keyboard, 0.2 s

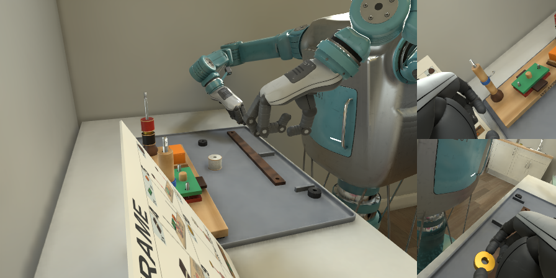R 107 326 956, 36 92 17, 43 0 -91, 13, tips 18 26 107, 18 65 108, 6 44 68. L 113 186 468, -3 98 19, 99 0 13, 17, tips 17 -24 106, 17 -70 107, 6 -44 74. Base. Camera 384, 0 37 93, 100 1 0

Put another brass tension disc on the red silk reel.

R> a33 r25 s19 e7 x3 thumb 0 1 -1
